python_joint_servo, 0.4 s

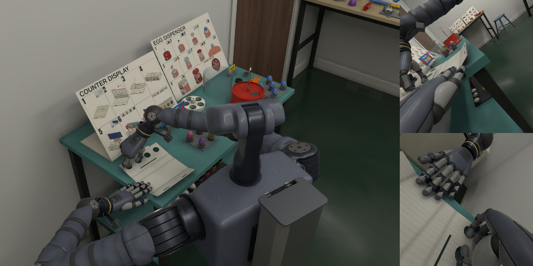R joints 73 6 -74 56 96 -64 -67, 604 81 809, 18 5 -98, -25 97 0, 7, tips 18 31 107, 18 61 108, 6 45 63, -10 43 55, -22 42 51. L joints 38 65 -63 110 109 -34 -57, 438 169 749, 10 -30 -95, -30 90 -32, 34, tips 55 -104 74, 27 -147 92, 4 -158 95, -18 -149 93, -40 -123 85. Torso joints 593. Base. Camera -496 493 1914, 65 -42 -64, -54 -84 1
right.servo_j([1.269, 0.104, -1.293, 0.975, 1.682, -1.125, -1.167])
right.gripper.move(0.007)
right.move_thumb(0.018, 0.031, 0.107)
right.move_index(0.018, 0.061, 0.108)
right.move_middle(0.006, 0.045, 0.063)
right.move_ring(-0.010, 0.043, 0.055)
right.move_little(-0.022, 0.042, 0.051)
left.servo_j([0.664, 1.142, -1.102, 1.926, 1.903, -0.592, -0.996])
left.gripper.move(0.034)
left.move_thumb(0.055, -0.104, 0.074)
left.move_index(0.027, -0.147, 0.092)
left.move_middle(0.004, -0.158, 0.095)
left.move_ring(-0.018, -0.149, 0.093)
left.move_little(-0.040, -0.123, 0.085)
torso.move(0.593)
base.move(0.000, 0.000, 0.000)

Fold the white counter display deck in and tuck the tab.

right.servo_j([1.260, 0.285, -1.356, 1.371, 1.460, -0.853, -1.014])
right.gripper.move(0.000)
right.move_thumb(0.019, 0.044, 0.100)
right.move_index(0.021, 0.047, 0.100)
right.move_ring(-0.010, 0.044, 0.055)
left.servo_j([0.699, 1.122, -1.152, 1.902, 1.811, -0.630, -0.903])
left.gripper.move(0.018)
left.move_index(0.026, -0.136, 0.104)
left.move_middle(0.003, -0.143, 0.112)
left.move_ring(-0.018, -0.135, 0.107)
left.move_little(-0.040, -0.122, 0.086)
torso.move(0.592)
